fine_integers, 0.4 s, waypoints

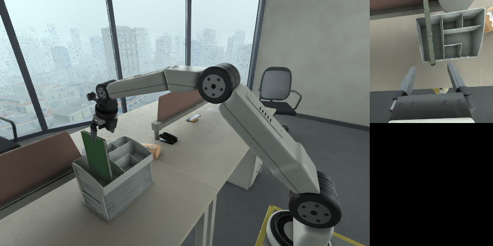R 750 77 404, 42 1 -91, 3 -100 0, 65. Camera 163 404 729, 52 -74 -43, -82 -57 0
74951,7650,40376,-30620,-473,-6800,6490

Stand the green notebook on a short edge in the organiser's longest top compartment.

73116,7601,44368,-30624,-472,-6785,6800
